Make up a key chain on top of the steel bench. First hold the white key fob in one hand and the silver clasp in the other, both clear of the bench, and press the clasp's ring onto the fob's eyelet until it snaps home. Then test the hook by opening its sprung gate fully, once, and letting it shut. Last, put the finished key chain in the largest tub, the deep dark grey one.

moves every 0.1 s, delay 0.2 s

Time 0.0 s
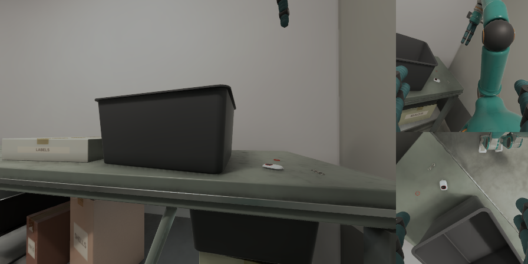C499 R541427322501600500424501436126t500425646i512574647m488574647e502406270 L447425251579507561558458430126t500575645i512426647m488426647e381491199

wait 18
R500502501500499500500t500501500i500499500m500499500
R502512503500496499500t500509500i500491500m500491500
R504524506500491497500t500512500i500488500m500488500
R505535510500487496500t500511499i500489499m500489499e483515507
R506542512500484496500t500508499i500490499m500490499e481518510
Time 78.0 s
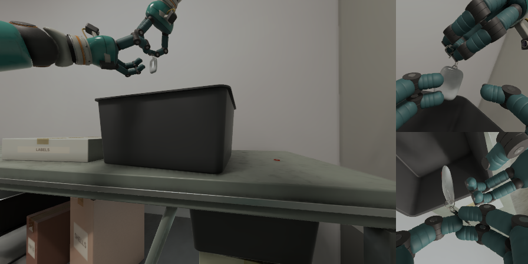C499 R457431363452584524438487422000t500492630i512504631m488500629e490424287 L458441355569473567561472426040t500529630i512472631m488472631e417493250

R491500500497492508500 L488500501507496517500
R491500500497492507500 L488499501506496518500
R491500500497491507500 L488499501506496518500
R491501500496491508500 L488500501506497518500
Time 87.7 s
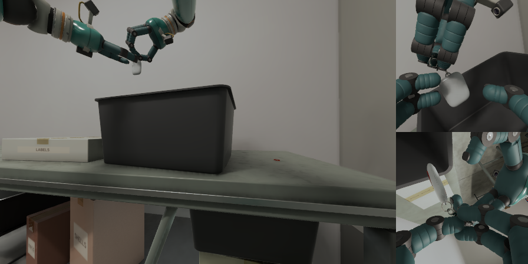C499 R444431362424564491479461410000t500494629i512503631m488499628e498424300 L448441358564506576569539439047t500532630i512469631m488468631e412475249

L499503501495489487500
Rt500513491i500489493 L500504502495489486500
L501504502495489486500
L502504503495490487500
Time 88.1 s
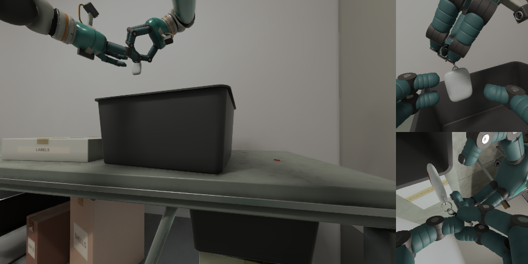C499 R444431362424564490479461410000t500494629i512503631m488499628e498424300 L446442359552501585583521449048t500533630i512468631m488468631e407479245

L502503504496491489500
L503503507497493492500
L504501509498496496500
L504500510
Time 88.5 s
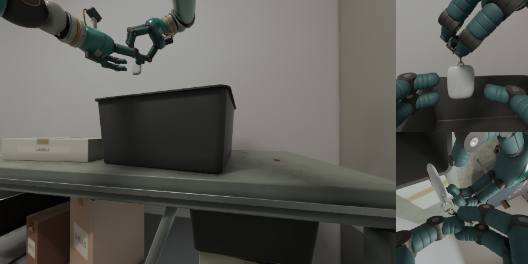C499 R444431362424564491479461410000t500494629i512503631m488499628e498424300 L447444360539499592592504461048t500533630i512468631m488467631e404479243

L503500508
L502501506
L502500504
hold
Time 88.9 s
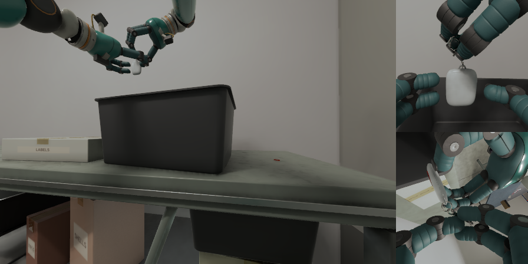C499 R444431362424564491479461410000t500494629i512503631m488499628e498424300 L448444364537500593593501463048t500533630i512468631m488467631e407478245

L500500501
hold
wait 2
Lt500496500i500505500m500505500
hold
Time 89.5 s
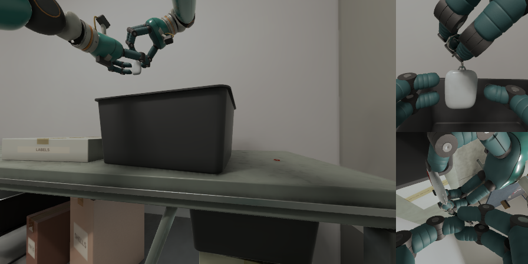C499 R444431362424564491479461410000t500494629i512503631m488499628e498424300 L449444365537500593593501463048t500533630i512468631m488467631e408477246

Li500505500m500505500
Lt500494500i500505500m500505500
Li500505500m500505500
Li500505500m500505500
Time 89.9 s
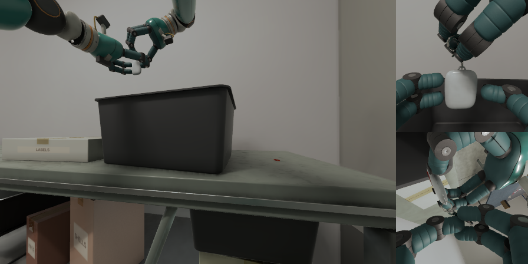C499 R444431362424564491479461410000t500494629i512503631m488499628e498424300 L449444365537500593593501463039t500529630i512473631m488472631e408477246

Lt500498500i500505500m500505500
Lt500503500i500500499m500505500
Lt500501498i500501499m500501499
Lt500497497i500503498m500501498
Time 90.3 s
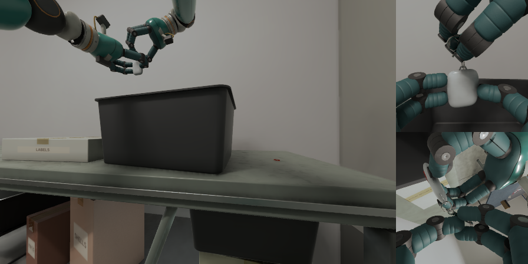C499 R444431362424564491479461410000t500494629i512503631m488499628e498424300 L449444365537500593593501463031t500526630i512477631m488478631e408477246

Lt500493497i500506498m500503498
Lt500493497
Lt500492498i500506499m500505499
Rt500512491i500488492m500493496
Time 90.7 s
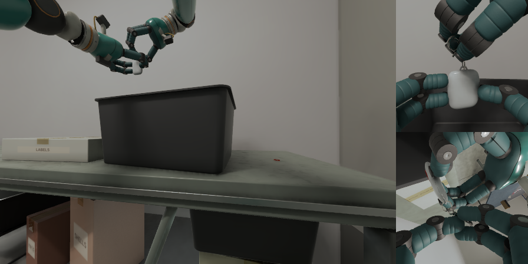C499 R444431362424564491479461410000t500494629i512503631m488499628e498424300 L449444365537500593593501463030t500526629i512478630m488479630e408477246

Li500506498m500506499
hold
hold
hold
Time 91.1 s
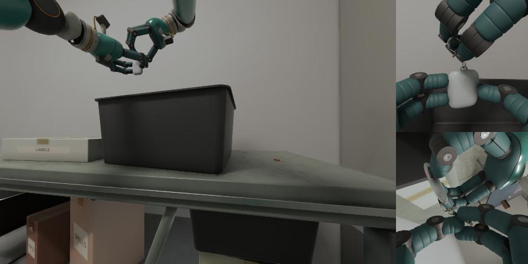C499 R444431362424564491479461410000t500494629i512503631m488498628e498424300 L449444365537500593593501463029t500525630i512479630m488479630e408477246

R499501500
Rt500509494i500490494m500496497
R498501500t500507496i500492496m500498499
R498501501t500506496i500494496m500499499
R498502501t500505497i500494497m500499500
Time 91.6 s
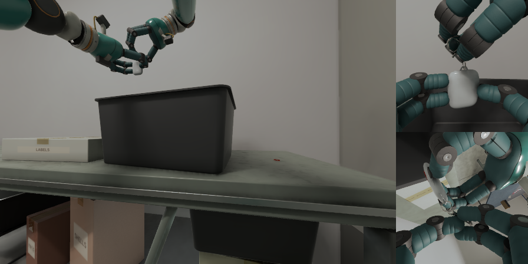C499 R444432362424564491479461410000t500494629i512503631m488498628e498424300 L449444365537500593593501463029t500525630i512479630m488479630e408478246

Rt500504497i500495497m500499500
Rt500503498i500495498m500499500
Ri500496498m500501500
hold
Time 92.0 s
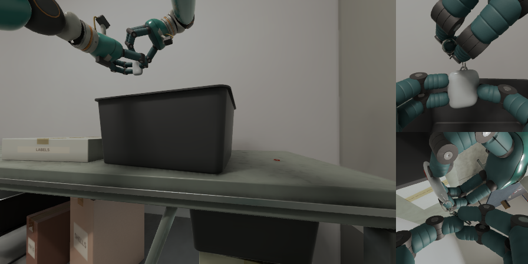C499 R443432362424564491479462410000t500493630i512504631m488500629e498424300 L449445365537500593593501463029t500525630i512479630m488479630e408478246

Rt500503498
hold
R499501500
R498501500 L500499500
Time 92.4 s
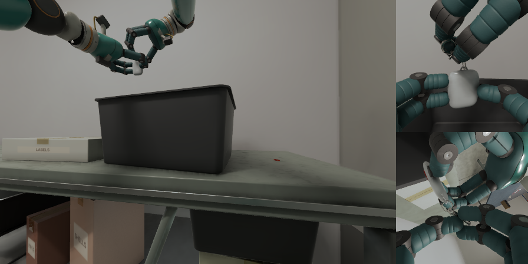C499 R443432362424564491479462410000t500493630i512504631m488501629e498424300 L449445365537500593593501463029t500525630i512479630m488479630e408478246

hold
Ri500496498
Rt500503499
hold
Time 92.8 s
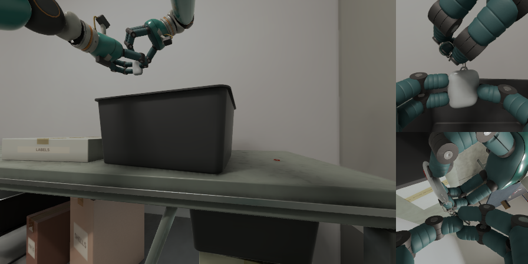C499 R443432362424564491479462410000t500493630i512504631m488501629e498425300 L449444365537500593593501463029t500525630i512479630m488479630e408478246

hold
Rt500503498
Rt500505497i500495497m500498499
R500500499i500494497
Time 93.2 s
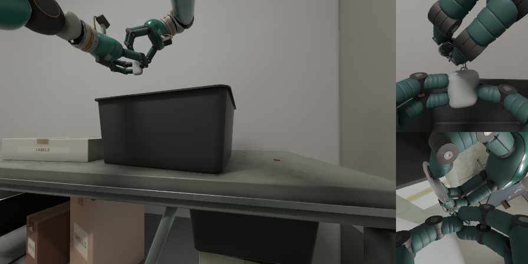C499 R443432362424564491479462410000t500493630i512504631m488501629e498425300 L449444365537500593593501463029t500525630i512479630m488479630e408478246

hold
R500499499
hold
R500500500 Lt500492495m500505498
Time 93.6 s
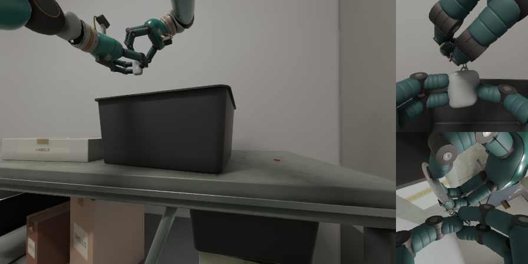C499 R443432362424564491479462410000t500493630i512504631m488500629e498425300 L449444365537499593593501463029t500525630i512479630m488479630e408478246

hold
hold
hold
hold
